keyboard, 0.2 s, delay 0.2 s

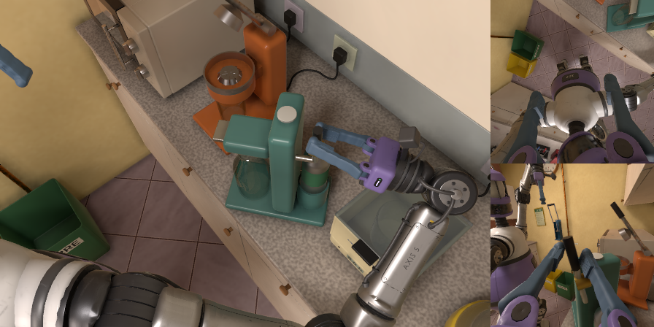R 73 559 358, -90 -14 41, 34 33 88, 27. L -394 391 384, 0 100 0, 99 0 -12, 100. Camera 945, -7 87 49, 100 9 0

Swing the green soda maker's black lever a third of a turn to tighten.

R> d3 w13 k7 j2 x27
